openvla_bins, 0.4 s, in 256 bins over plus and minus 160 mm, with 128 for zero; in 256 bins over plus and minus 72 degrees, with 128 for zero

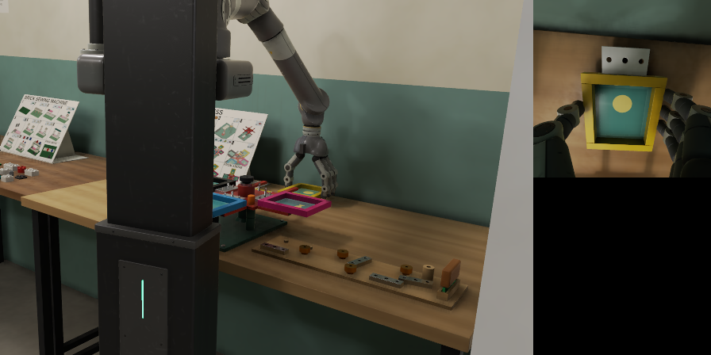R 139 31 1765, -4 97 23, 84 16 -51, 124, tips 0 -74 176, 30 73 179, 0 73 179, -30 73 179. Base. Camera 1267, 5 -97 -22

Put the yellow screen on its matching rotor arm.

129 109 123 129 107 124 183 128 128 128 128 128 128 128 128 128 128 128 128 128 128 128
